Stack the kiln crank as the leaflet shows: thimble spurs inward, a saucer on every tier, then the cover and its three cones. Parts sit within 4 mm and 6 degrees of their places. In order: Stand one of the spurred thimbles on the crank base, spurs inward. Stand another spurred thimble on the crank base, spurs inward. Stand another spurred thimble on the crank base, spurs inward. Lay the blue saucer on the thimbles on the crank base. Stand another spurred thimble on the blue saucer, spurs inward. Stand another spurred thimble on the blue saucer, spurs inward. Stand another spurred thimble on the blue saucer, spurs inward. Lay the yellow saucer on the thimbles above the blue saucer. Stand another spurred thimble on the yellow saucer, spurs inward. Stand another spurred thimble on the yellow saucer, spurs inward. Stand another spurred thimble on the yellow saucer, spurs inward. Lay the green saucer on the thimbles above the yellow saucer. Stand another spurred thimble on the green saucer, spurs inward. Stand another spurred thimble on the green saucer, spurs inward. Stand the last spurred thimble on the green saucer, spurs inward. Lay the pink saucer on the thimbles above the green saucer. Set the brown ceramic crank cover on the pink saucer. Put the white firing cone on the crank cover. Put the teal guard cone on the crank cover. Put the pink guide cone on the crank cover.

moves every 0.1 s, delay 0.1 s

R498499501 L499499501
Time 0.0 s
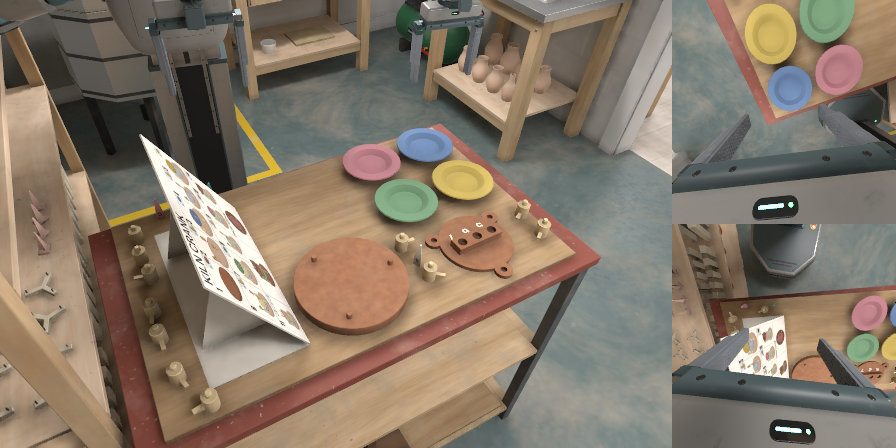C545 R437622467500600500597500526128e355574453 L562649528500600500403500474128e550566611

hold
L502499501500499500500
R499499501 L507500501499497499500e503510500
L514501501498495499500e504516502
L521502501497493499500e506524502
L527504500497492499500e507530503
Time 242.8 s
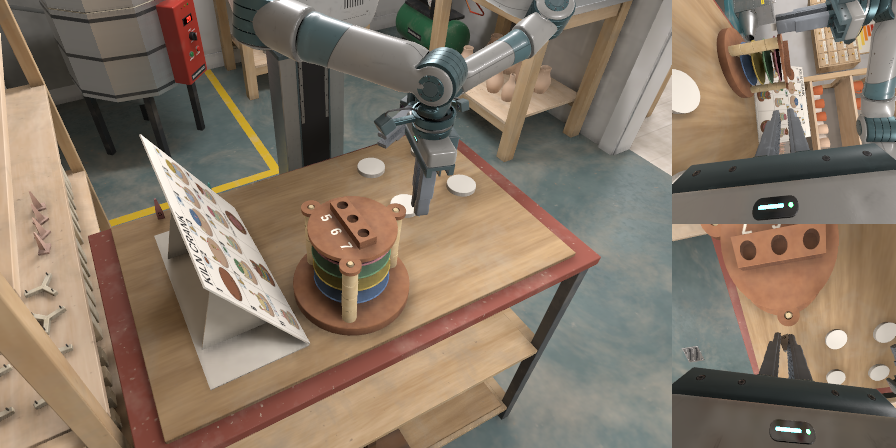C545 R537653419500600500485500599013e466582467 L524659475437506423496400495014e634626569

R480441493500509500500
R471453489500508500500
R457472483500508500500
R448490479500508500500
R445510478500509500500e466504494
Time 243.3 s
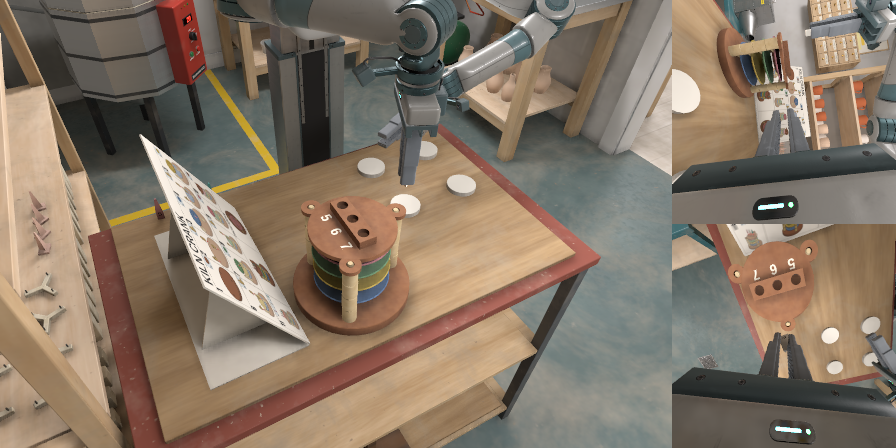C545 R525636414500600500497500600013e458574467 L524659475437506423497400495014e634626569

R450524480500508500500
R463525486500506500500
R477519492500504500500
R488511496
R493506499
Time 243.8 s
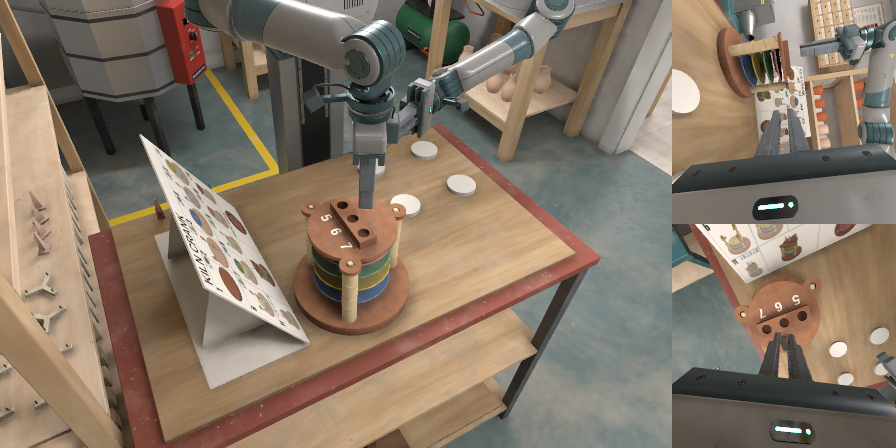C545 R511644407500600500505500600013e447577465 L523659475437506423496400495014e634626569

R496503500
R497501501500501500500
R498500501
hold
hold
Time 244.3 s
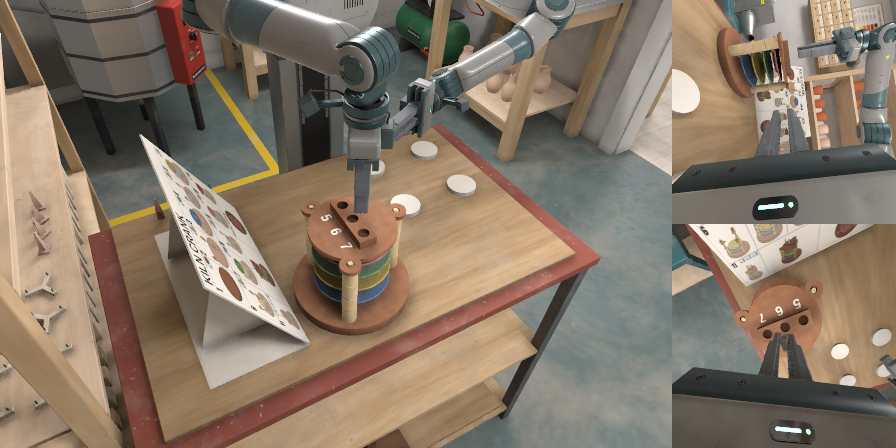C545 R510645407500600500506500600013e447577465 L523659475437506423496400495014e634626569

hold
R495502501499500500500
R491505501
R488506500
R488507501
R492506501
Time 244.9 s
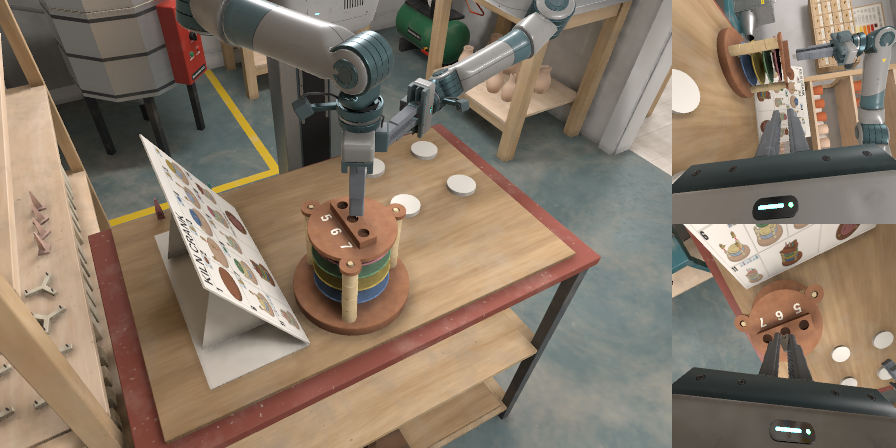C545 R507647407500600499506501600013e443578465 L523659475437506423496400495014e634626569

R496507501
R498507501
R499508501
R499508501
R500507501
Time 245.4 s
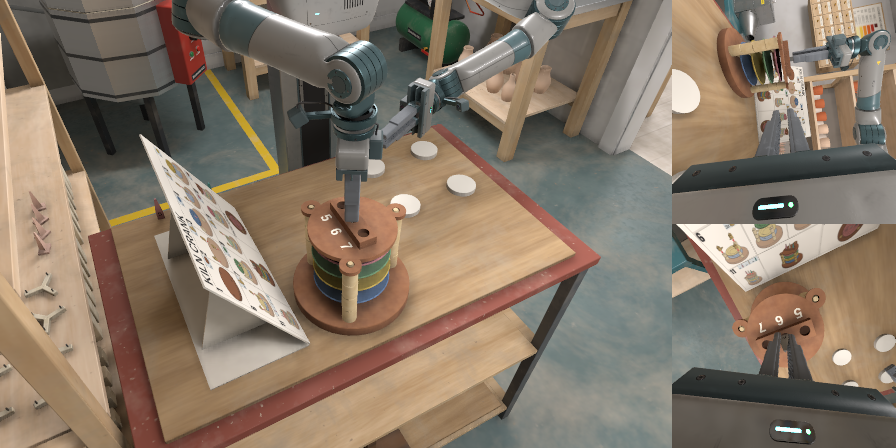C545 R506651406500600500506500600013e442580464 L523659475437506423496400495014e634626569

R500505501
hold
hold
R500500502500500500512
hold
hold
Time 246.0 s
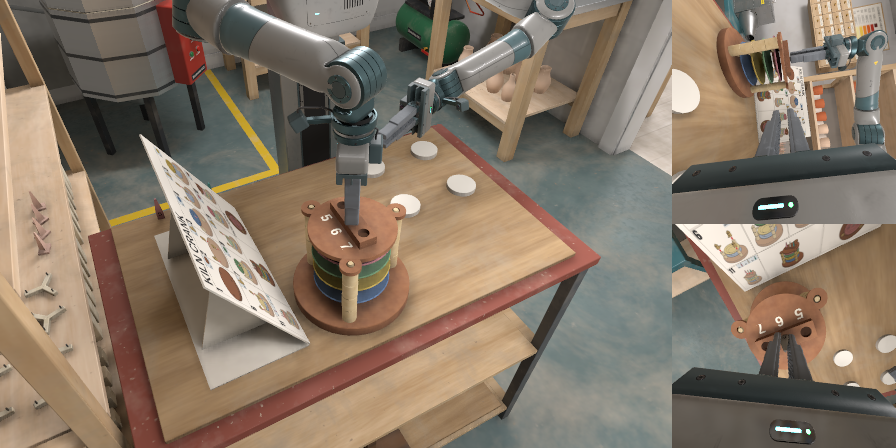C545 R506652406500600500506500600025e442581464 L523659475437506423496400495014e634626569

hold
R499497502
R499489501
R499480501
R500468501
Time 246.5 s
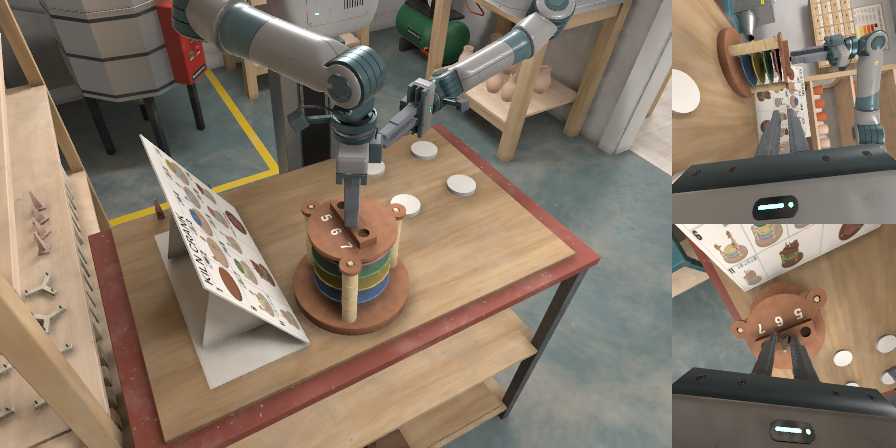C545 R506650406500600500506500600025e442580464 L523659475437506423496400495014e634626569

R500460503
R497460505500496500500
R493466509500490500500
R484481515500480499500
R476496520500470499500
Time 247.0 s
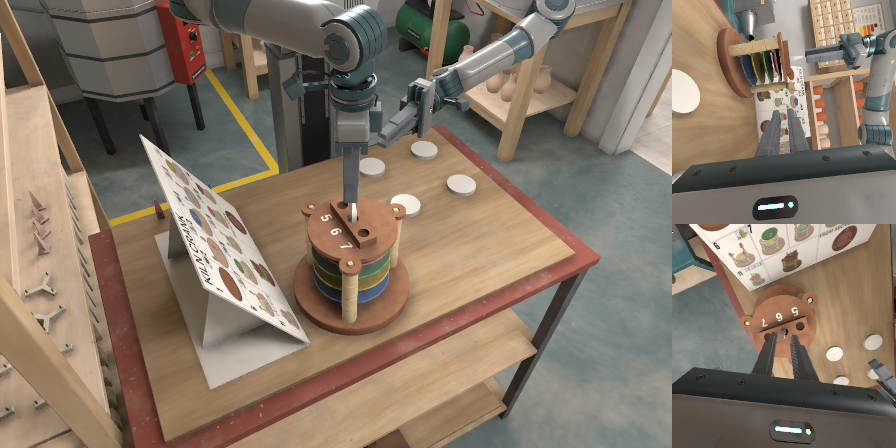C545 R504637408500600500497500600025e440573466 L524659475437506423496400495014e634626569

R470506525500462499500
R468512527501458499503
R468513529501457498500
R468514529502457499500
R468512530502457499500
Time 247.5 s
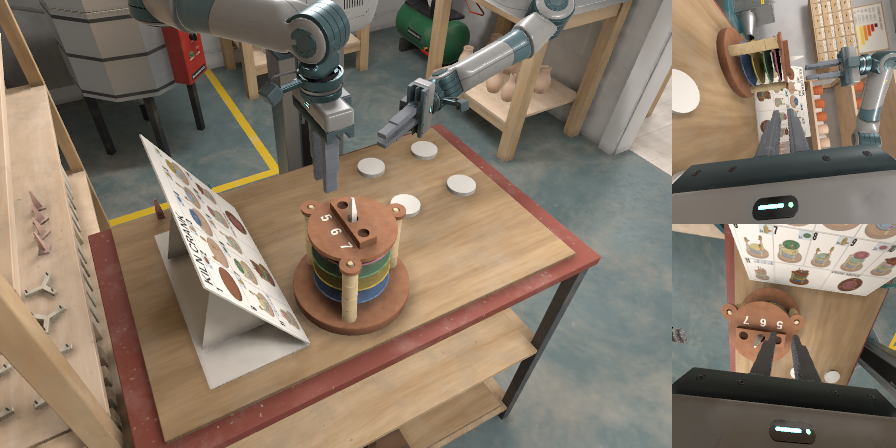C545 R492641418502600500444501583028e420576467 L523659475437506423496400495014e634626569

R467510530502457499500
R467507530502457499500
R466504530502457499503e464507510
R465502530502457500500e466504511
R465501531502456500500
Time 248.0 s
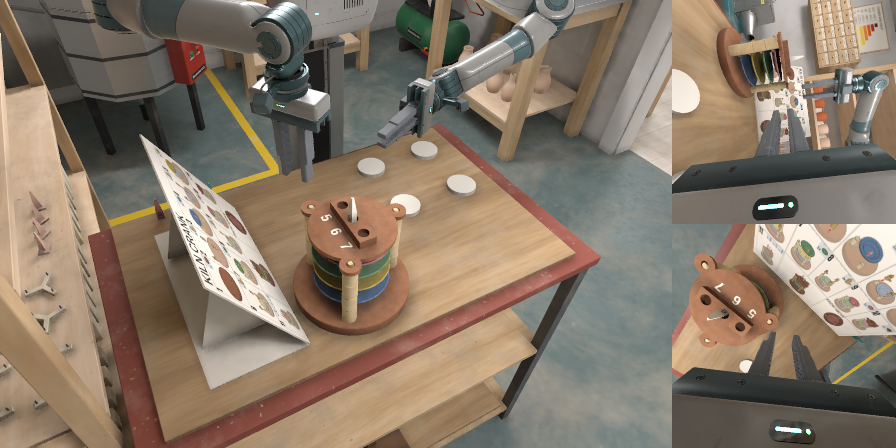C545 R478644429502600504407500537031e404579471 L523659475437506423496400495014e634626569

R465501531503456500500
R465501531503457500500
R465501530503457500500
R465501530502457501500
R465501530502457501500
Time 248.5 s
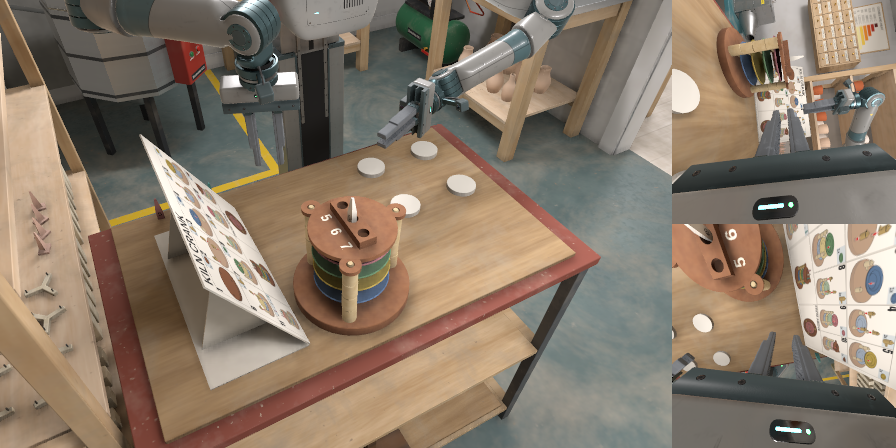C545 R464645441498600507403500477031e390582477 L523659475437506423496400495014e634626569

R465501530502457501503e472505516
R464500530502457501500e473503517
R465500530502456502500
R465503530502456502500
R467506528502457502500
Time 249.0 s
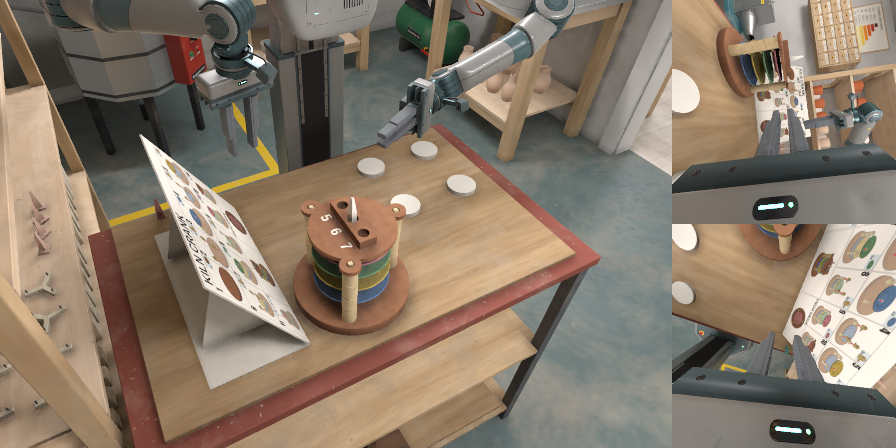C545 R450646452493600506433499426034e377584484 L523659475437506423496400495014e634626569

R470514524502457502500
R474523521501457502500
R477530519501457502500
R479533517501457502500
R480535516500457503500
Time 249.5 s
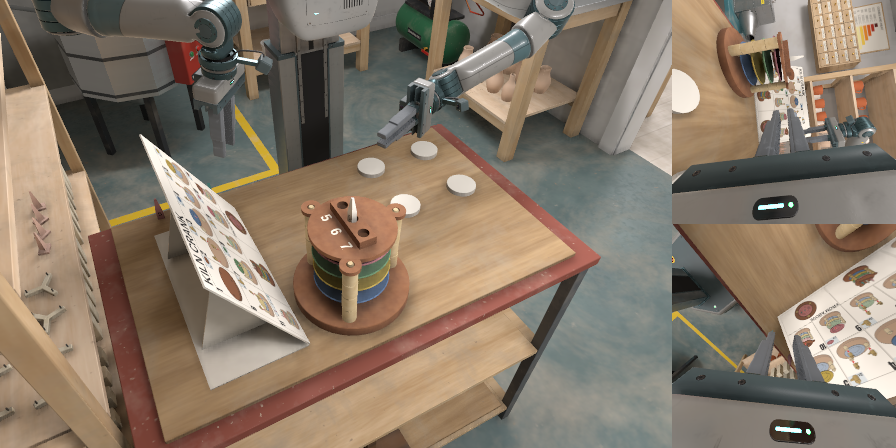C545 R439655460488599501487500401034e368590491 L523659475437506423496400495014e634626569

R480535516500456502500
R481535516500456502500e482511518
R481535516500457502500
R481535516499457502500
R481535516499457502500
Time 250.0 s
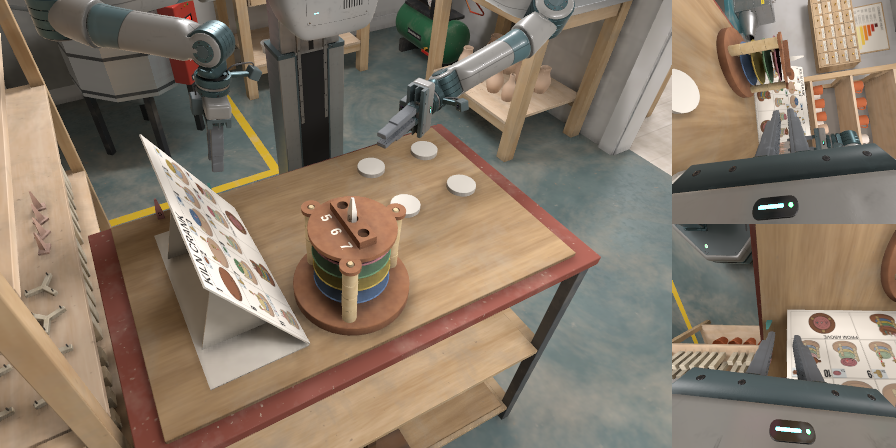C545 R431670466486599493545500411034e360595499 L523659475437506423496400495014e634626569

R481535516499457501500
R483533515499459501500
R487525512499468501500
R491516509499478501500
R495509506499488501500
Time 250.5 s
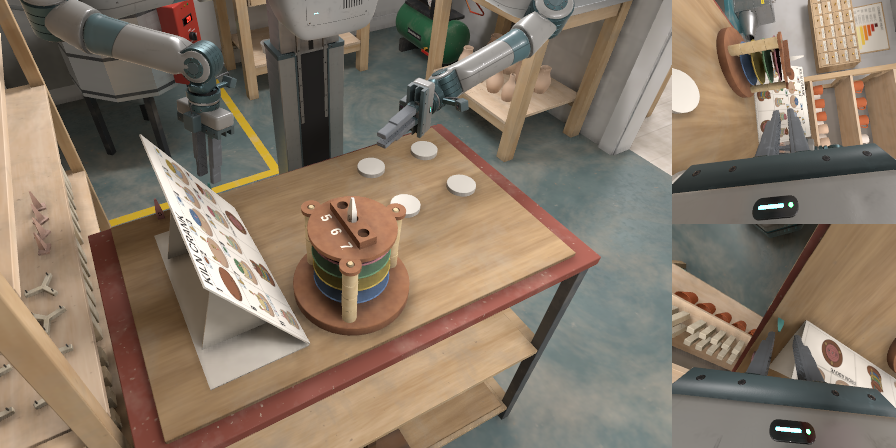C545 R424682471490598486583500444034e352599508 L523659475437506423496400495014e634627569

R498505503500493500500
R499502502500496500500
hold
hold
R500499502
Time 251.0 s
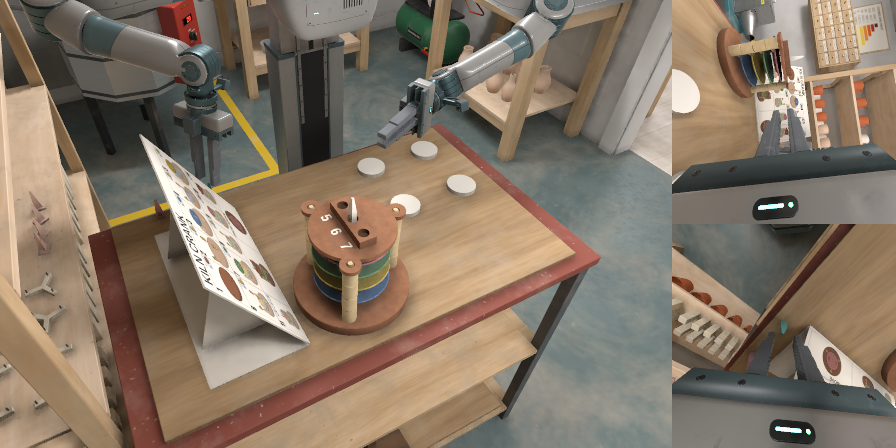C545 R423684471491598485587500450034e351600510 L523659475437506423496400495014e634627569

hold
hold
hold
hold
R502499501
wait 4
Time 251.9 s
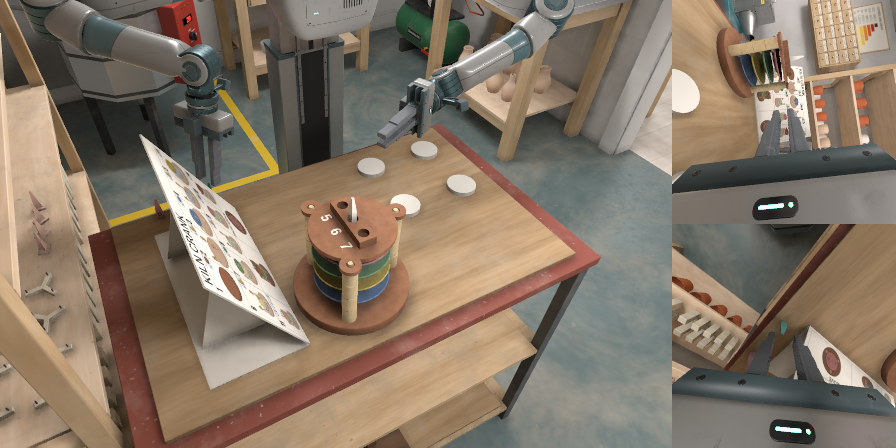C545 R424684471491598485586500450034e352600510 L523659475437506423496400495014e634627569

R501509503
R502520504500499500500
R502529504
R501532502
R500527502
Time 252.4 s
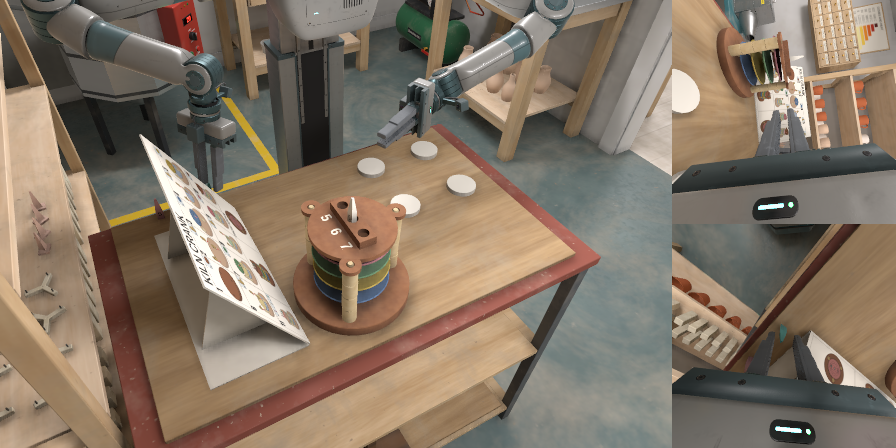C545 R424692472491598485587500450034e353601508 L523659475437506423496400495014e634627569

R500520502
R500512502
R501506501500500499466
R501503501
hold
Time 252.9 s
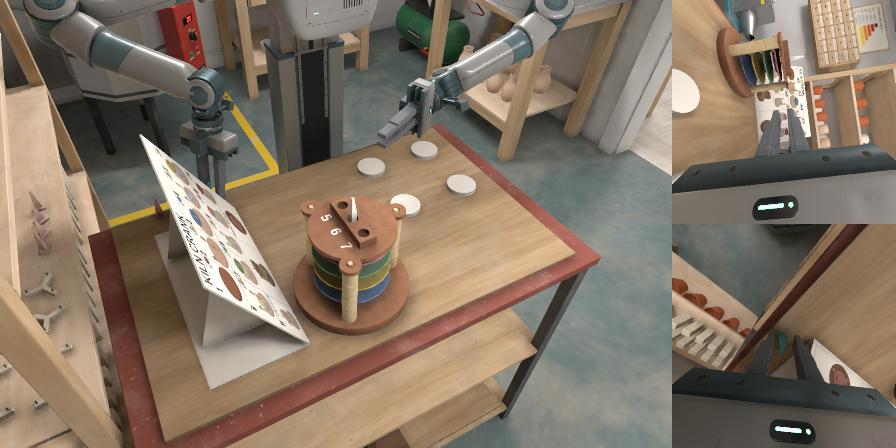C545 R424697472492599485587500451013e354602507 L523659475437506423496400495014e634626569

hold
R500500501
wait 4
R500491501
R501482500
R505467496500497500500
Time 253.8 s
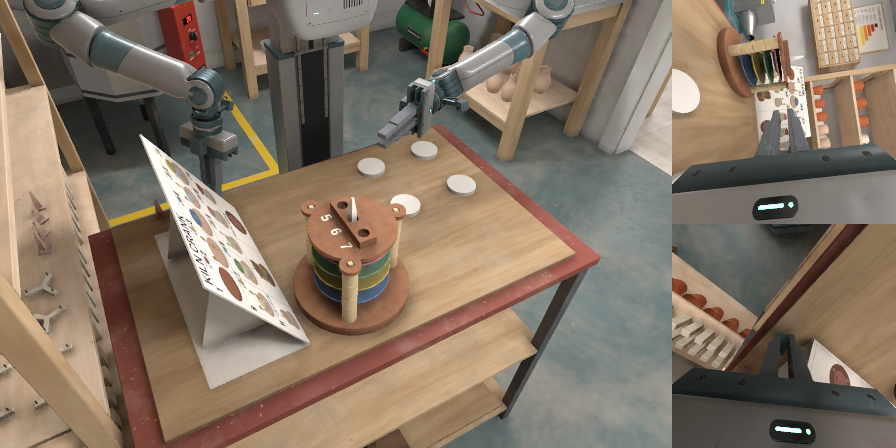C545 R424696472492599485587500450013e353602507 L523659475437506423496400495014e634627569

R510456492500494501500
R517446485499490501500
R522441480499488500500e511486485 Le500501500
R525439477500486500500
R526438475500485500500
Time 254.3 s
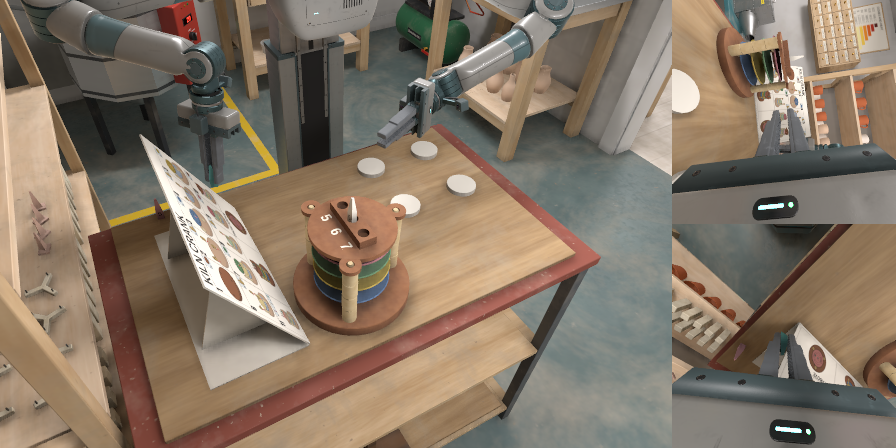C545 R430676466494598484592499462013e355598505 L523659475437506423496400495014e634627569

R527437475500484500500
R528438475500484500500
R530442473500484500500
R533449470500484500500
R538463464499484500500e537480467
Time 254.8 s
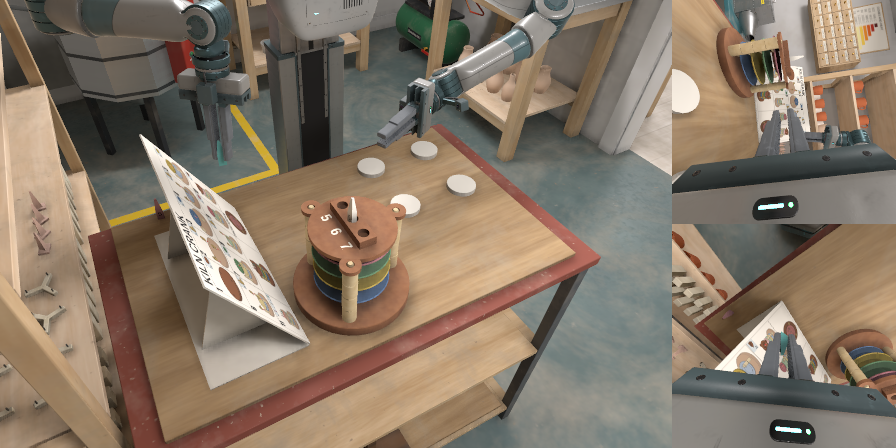C545 R442653455498599483599499483013e364590495 L523659475437506423496400495014e634627569

R544477459499485501500e542481464
R548487454499485500500e547484463
R550492452499485500500e549489464
R551494451499484500500e551491466
R551495451499484500500e553492468
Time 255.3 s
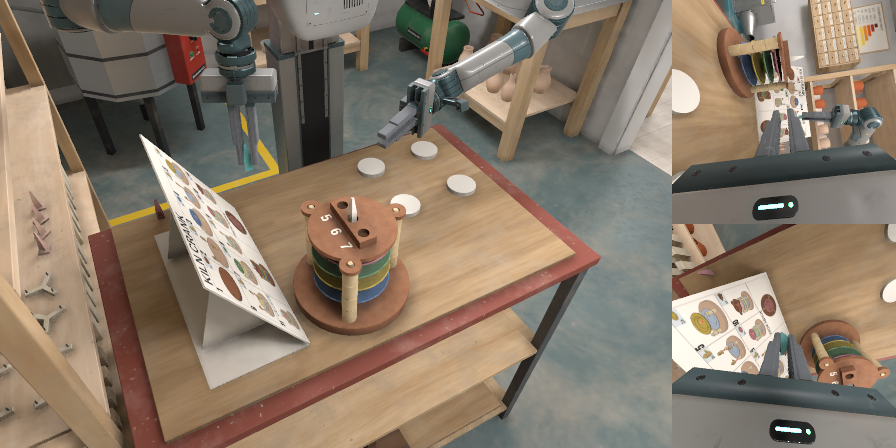C545 R460646436501599484600500505013e382584481 L523659475437506423496400495014e634627569

R552495451498484500500
R552494451498485499500
R551489452498485499500
R550484453499484499500
R548478453499484500500
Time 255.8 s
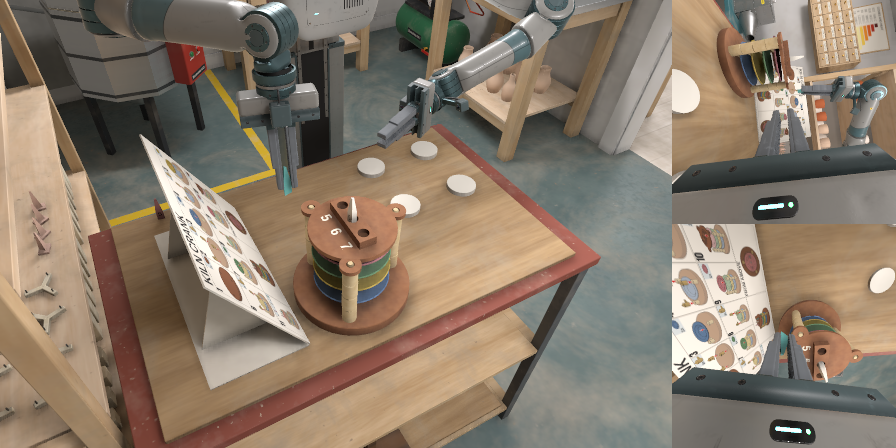C545 R481643417505599484597500526013e404582470 L523659475437506423496400495014e634626569

R548475455498485500500
R548479458498486500500
R549488462498488500500
R551505470
R550519478
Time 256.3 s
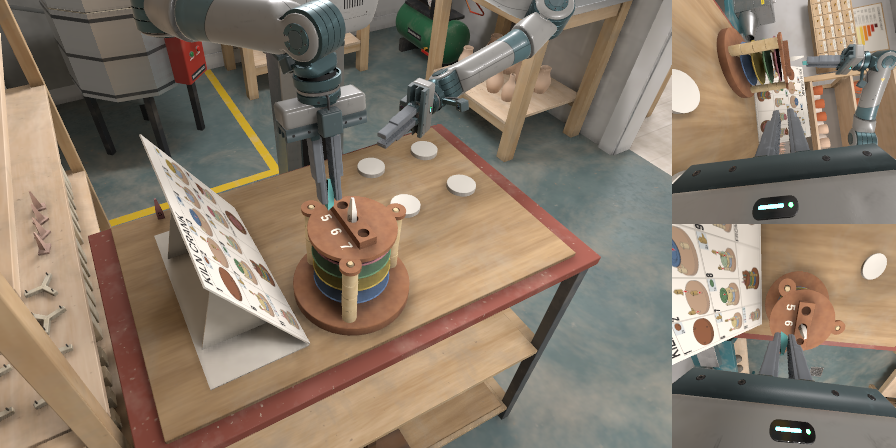C545 R500637400508599486590500544013e430580465 L523659475437506423496400495014e634626569

R540522486
R526518492
R514510496
R507505499
R504503500
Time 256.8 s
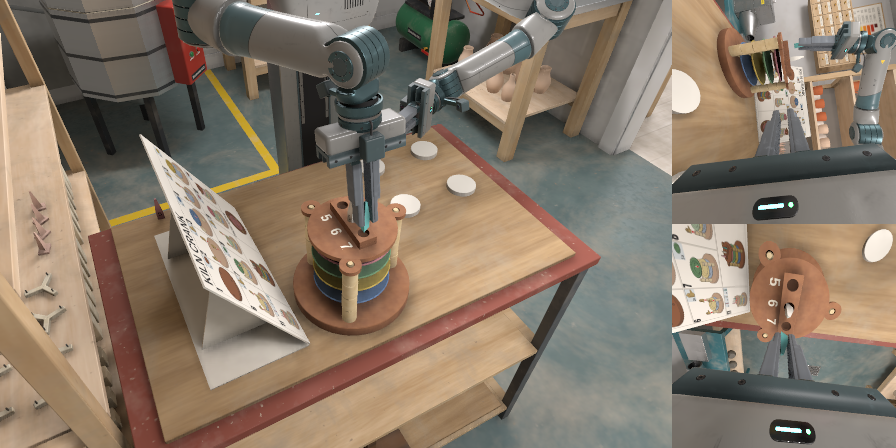C545 R512643396508598484590500544013e443583464 L523659475437506423496400495014e634626569

hold
hold
R501500501
hold
hold
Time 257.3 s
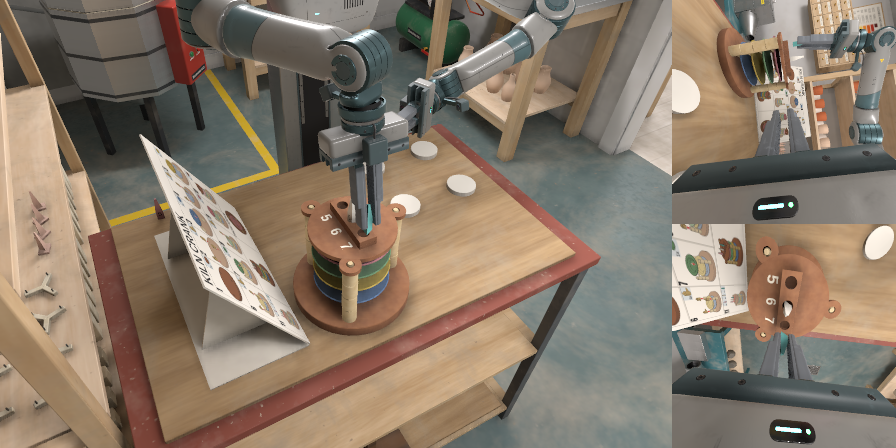C545 R513644395508598484590500544013e444583464 L523659475437506423496400495014e634626569

hold
R498501506500499500500
R497504510e494501500
R496507511e492501500
R495507510
R497507507
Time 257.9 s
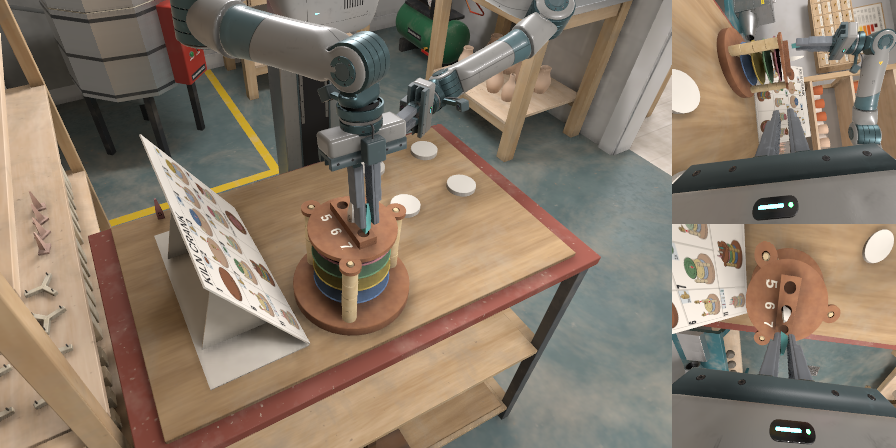C545 R512646398508598484589500545013e441583464 L523659475437506423496400495014e634626569

R498507504
R499507502501500500500
R499508501
R499508501
R499507501
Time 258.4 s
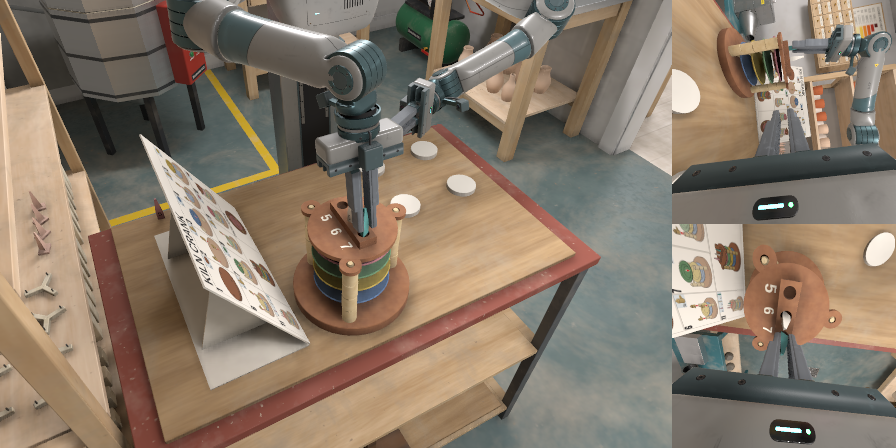C545 R511650399508599485589500545013e440585463 L523659475437506423496400495014e634626569

R499505501
hold
hold
hold
R500500502500500500512
hold
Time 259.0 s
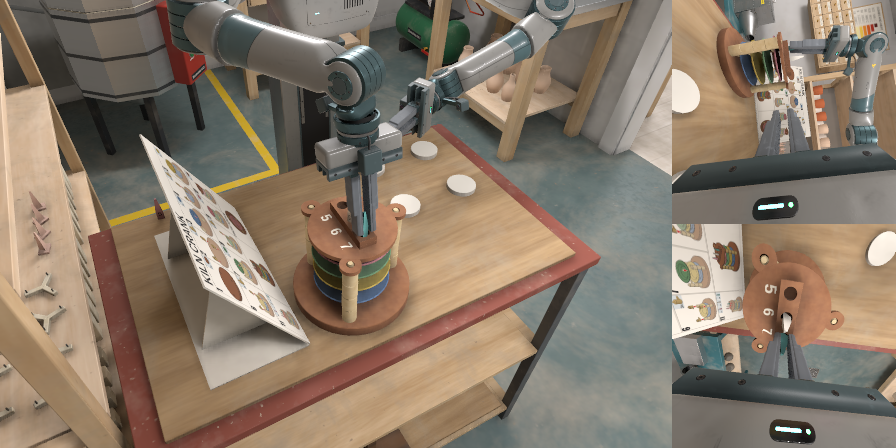C545 R511651399508599485589500545013e440586463 L523659475437506423496400495014e634626569

hold
hold
R500493501
R500484501
R500472502
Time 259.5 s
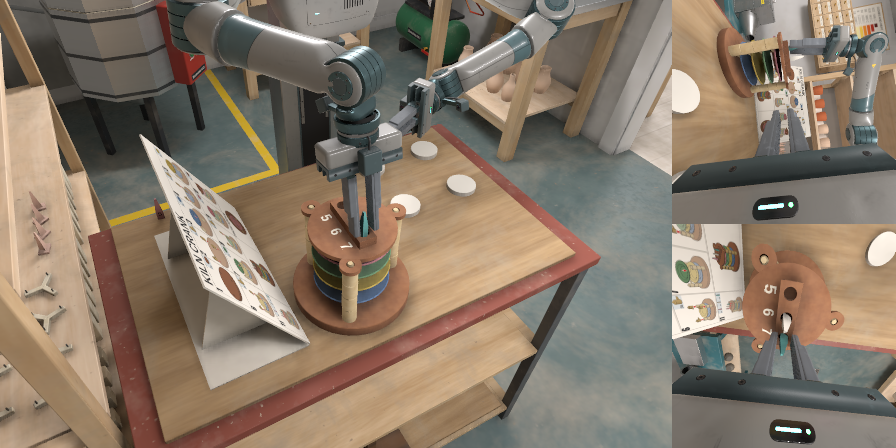C545 R511650399508599485589500545025e440585463 L523659475437506423496400495014e634626569

R500461502
R495457505500501500500
R488461510501504500500
R474472518502510501500
R457486527504516502500
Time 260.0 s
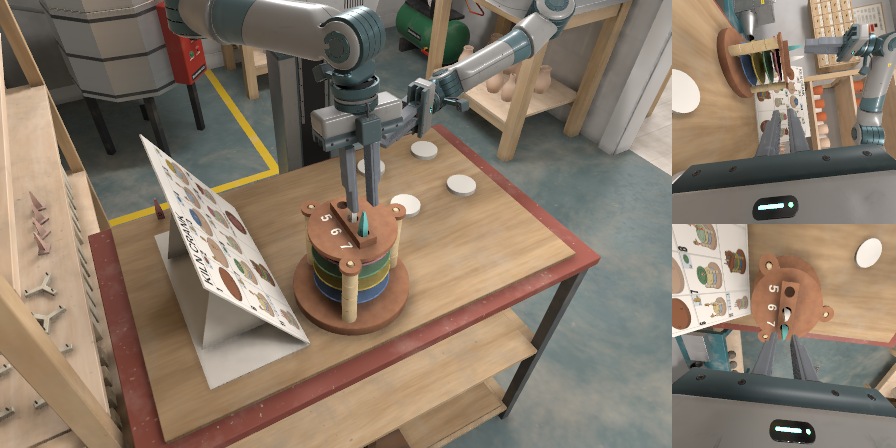C545 R508636401507599485591500541025e437578465 L524659475437506423496400495014e634626569

R445497534506521502503
R437504539507524502500
R435506541508525502500
R434505542508525501500e442502513
R435504542508525501500
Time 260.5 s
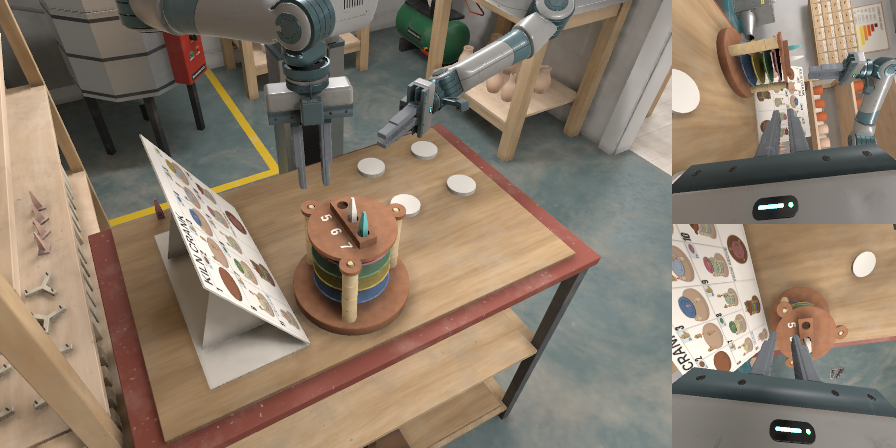C545 R484636415501600492599500511028e413578468 L523659475437506423496400495014e634626569

R435503543508525500500
R435502543508526500503
R435501543509526499500
R436501542509525499500
R436501542508525498500
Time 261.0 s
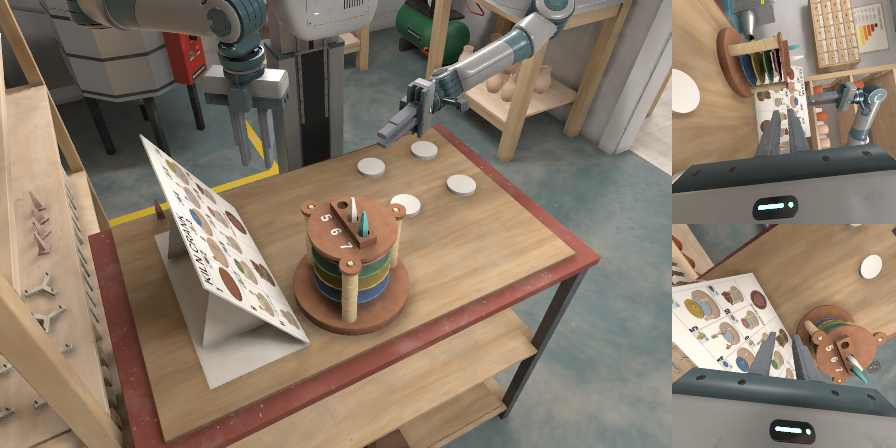C545 R458638431501600502597499476031e388581478 L523659475437506423496400495014e634627569

R437500542508525498500e443512537
R437500542508525497500e444512541
R438500542507525497503
R438501542507526497500
R439503541507526496500
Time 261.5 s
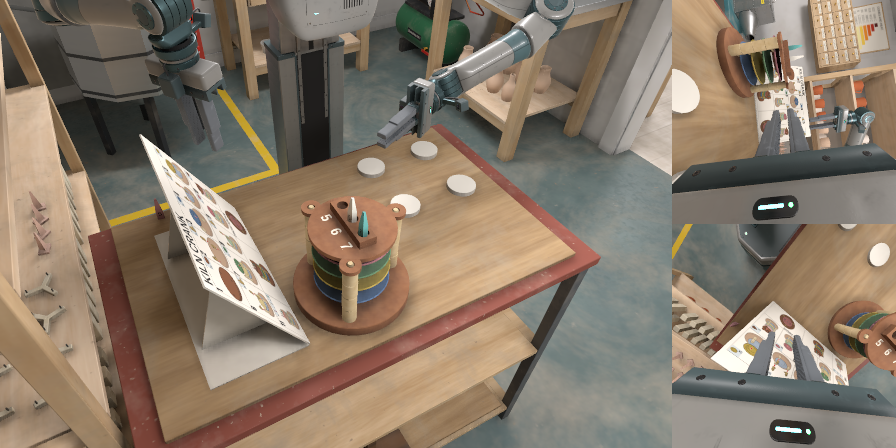C545 R433638447507599510583499445034e364587495 L523659475437506423496400495014e634627569

R440508540507525496500
R442517538506525495500
R445526537506525495500
R447532536505525495500
R448534535504525495500
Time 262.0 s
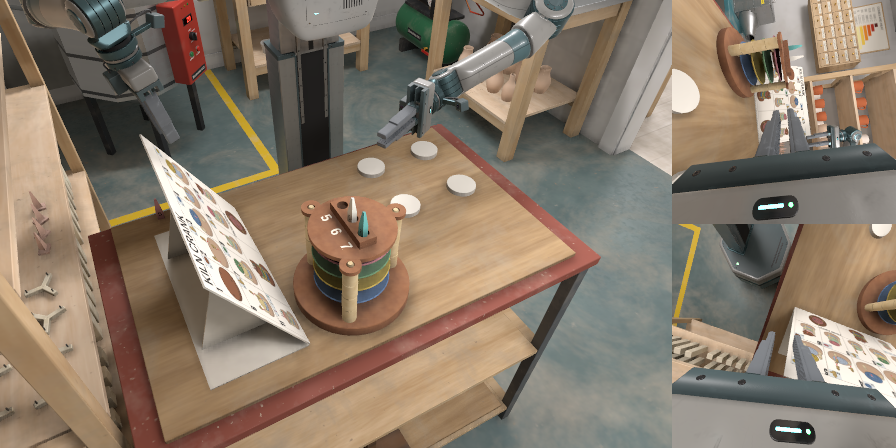C545 R410646461519597513559500419034e346598518 L523659475437506423496400495014e634627570

R449536532504524495500e472527565
R452537529503523494500e478526561
R463543517502519495500e486520545
R479550499501513497500e495509518
R493555482501507499500e502498493
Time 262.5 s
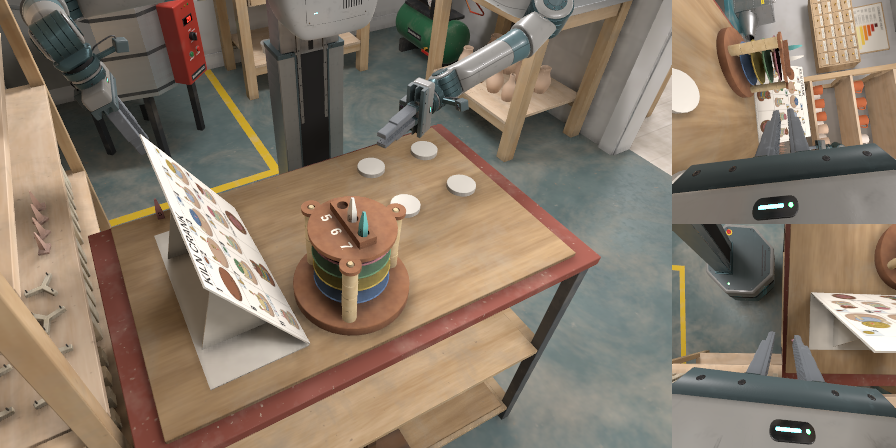C545 R393662470529595510533500406034e338607540 L523659475437506423496400495014e634627570

R503559471e508494474
R505552471
R505538478
R503523487
R502512493
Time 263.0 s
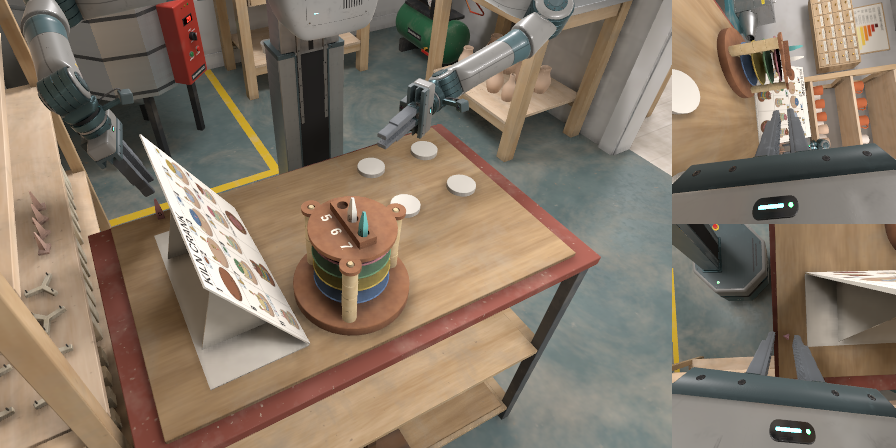C545 R394681460530595510530501405034e341604531 L523659475437506423496400495014e634627570

R502506496
hold
R501501499
hold
hold
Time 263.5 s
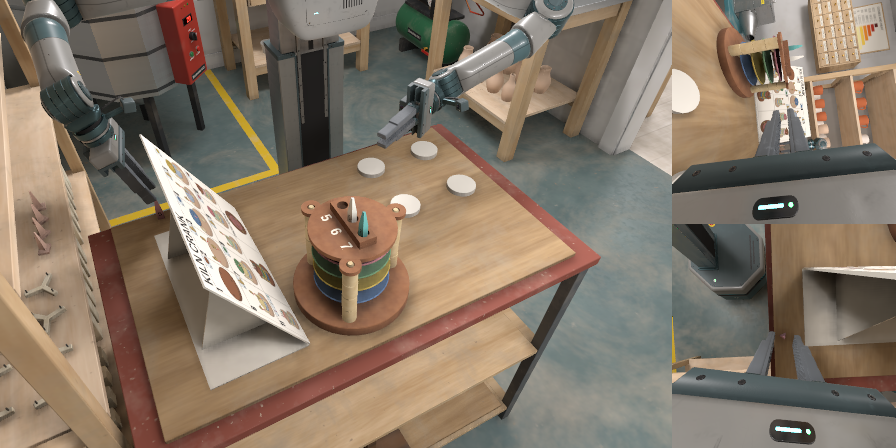C545 R394683458530595510530500405034e341604529 L523659475437506423496400495014e634627570

hold
R502509504
R503520505499500500500
R503529505
R502531503
R501527502
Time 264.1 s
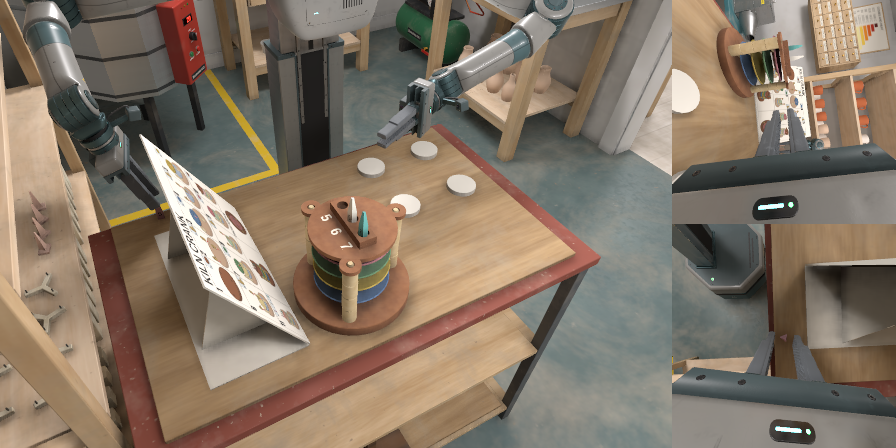C545 R395691459530595509530500405034e342603528 L523659475437506423496400495014e634627570

R500520502
R500512502
R500506502500500500466
hold
R501501501
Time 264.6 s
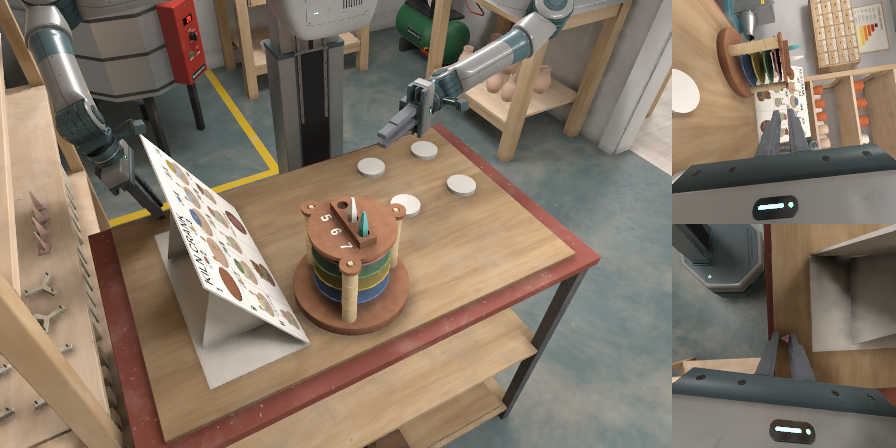C545 R395697459530595509530500405013e342603526 L523659475437506423496400495014e634627570

hold
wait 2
R500491501 L500499501
R500480503
R499465509
R497453518e490506526
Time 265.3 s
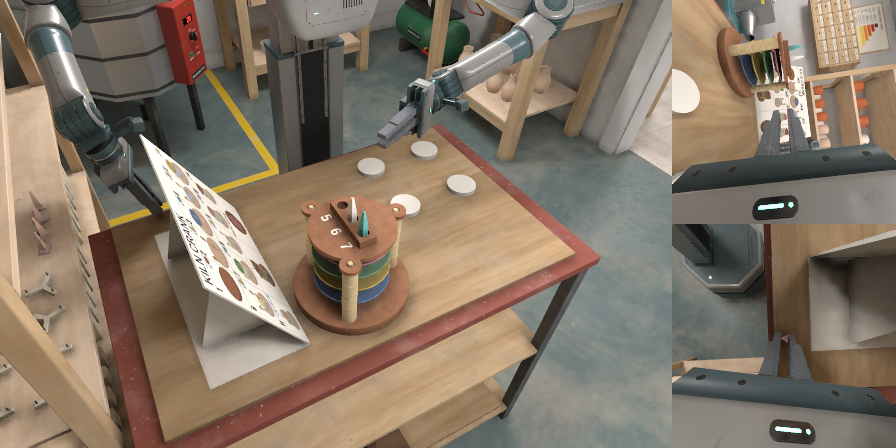C545 R395692460530595509530500405013e341603528 L523659475437506423496400495014e634627570

R494444527e488510534
R493440532e489511535
R497439531500502500500e491508531
R505442525501505500500e495505519
R521447509501511500500
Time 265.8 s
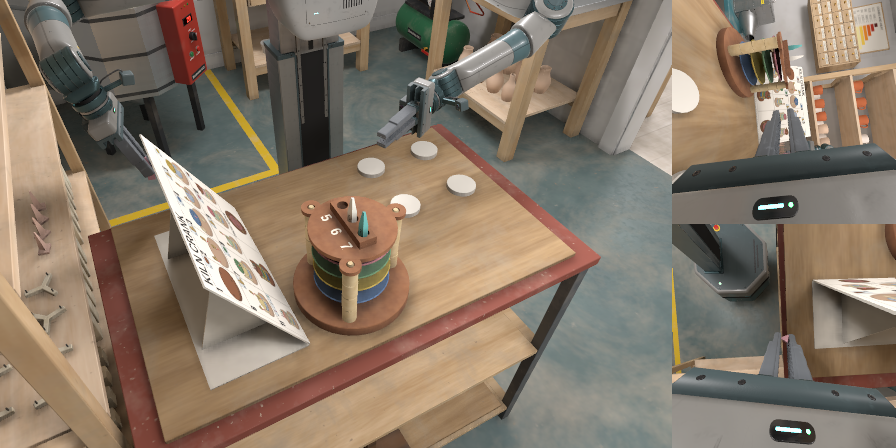C545 R393670470530595507528499404013e337607542 L523659475437506423496400495014e634627570

R537453493501516500500
R549457480501520500500
R555460474501523500500
R558463472500524499500
R560468471499524499500
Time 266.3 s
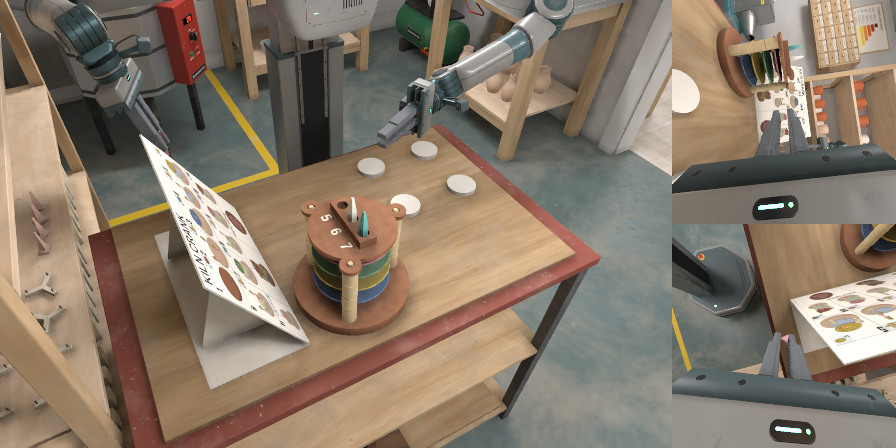C545 R411653463530595501502500400013e341602531 L523659475437506423496400495014e634627569

R562477470499524499500
R564486469499524499500
R565492467500524499500
R566496467500524499500
R566497467499524499500e540480446
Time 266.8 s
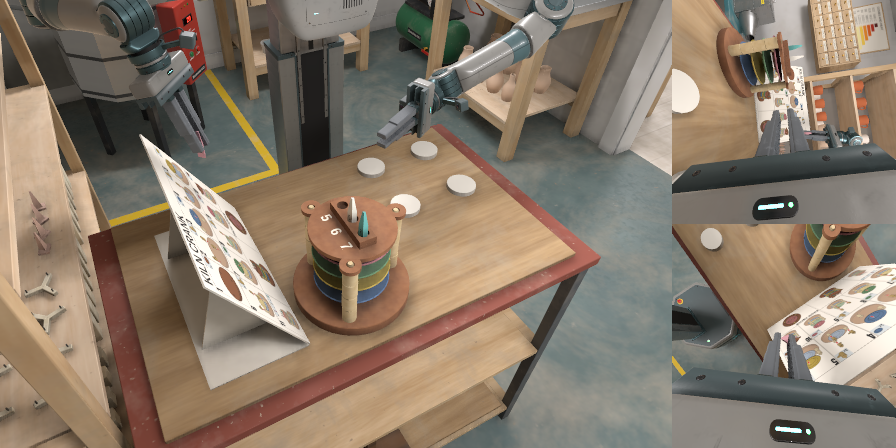C545 R436647450529595491469500405013e351595510 L523659475437506423496400495014e634627569

R567497467499524499500e543478447
R566497467499524500500e549476447
R566497467499524500500
R565497467499524500500
R565496467499524500500
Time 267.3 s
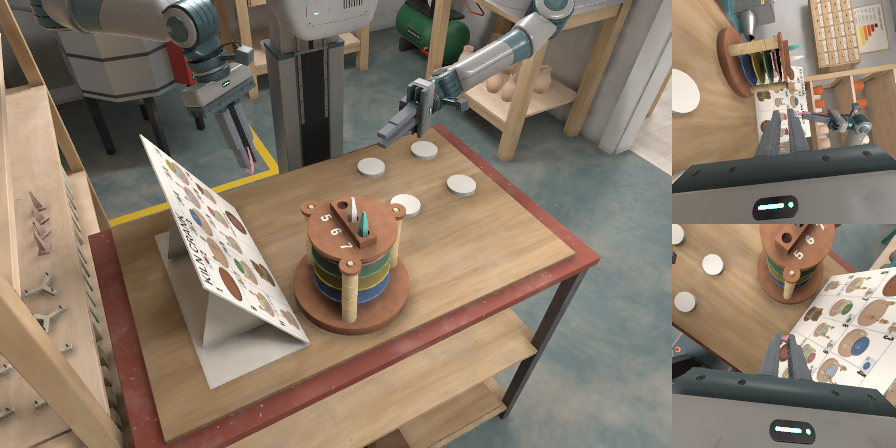C545 R462647437524595482440500420013e371586489 L523659475437506423496400495014e634627569

R565495467499524499500
R565493467499524499500
R565492467499524500500e573484463
R561493469499523500500e573485468
R548494477498518500500
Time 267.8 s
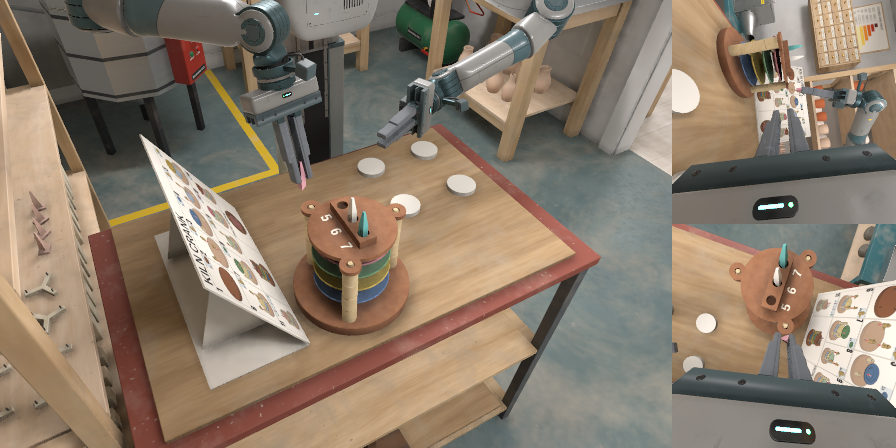C545 R488645423517595475417500444013e398580473 L523659475437506423496400495014e634626569

R532495485498512500500
R517497492
R509497496499504500500
R505498498
hold
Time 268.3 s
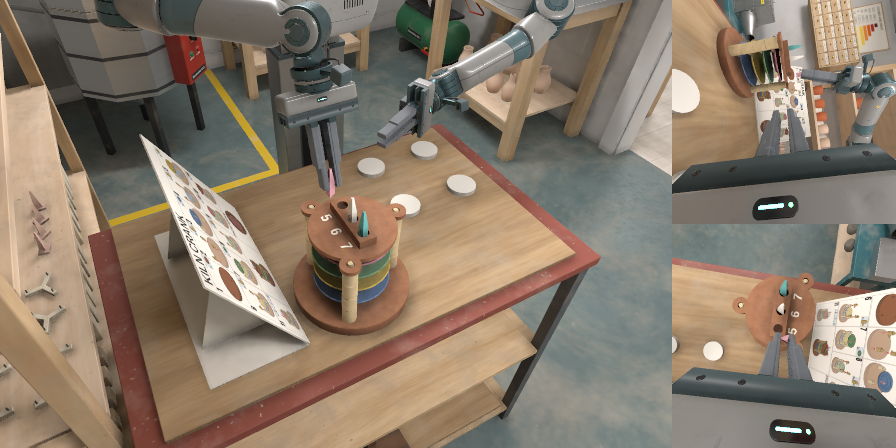C545 R497644419514595472411499454013e409578469 L523659475437506423496400495014e634626569

R502499500
hold
hold
hold
R506502499501500499500
R511505497
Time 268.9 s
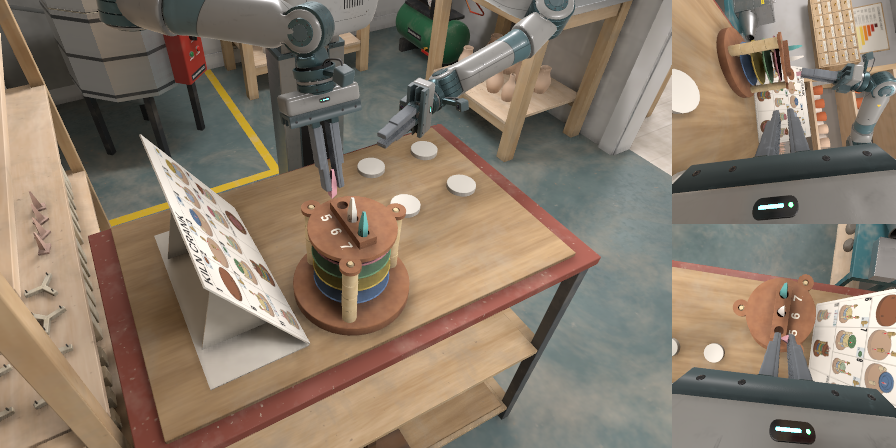C545 R498644418514595472411500455013e409578469 L523659475437506423496400495014e634626569

R515507496
R514507496
R509507498
R504506500
R501507501
